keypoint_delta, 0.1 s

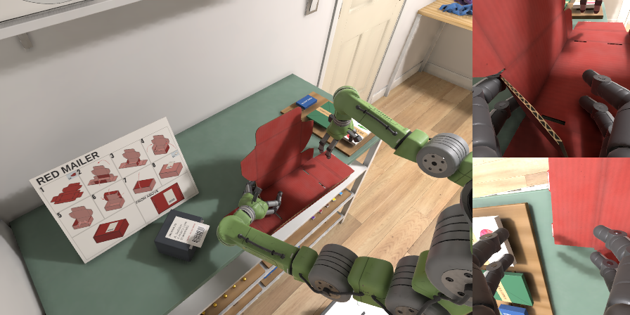R 385 828 840, 15 97 19, -80 23 -55, 99, tips 18 -58 147, 18 58 146, -18 59 146, -18 -58 146. L 106 869 646, 49 33 81, 83 11 -55, 72, tips 19 44 147, 18 -44 146, -18 -44 146, -18 45 147. Base. Camera 1703, 0 73 68, 100 0 0

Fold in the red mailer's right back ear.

R491497539494494511511500506t500500500i500500500m500500500r500501500 L504514497485505509511503492t500500500i500507500m500500500r500494501 B500500500
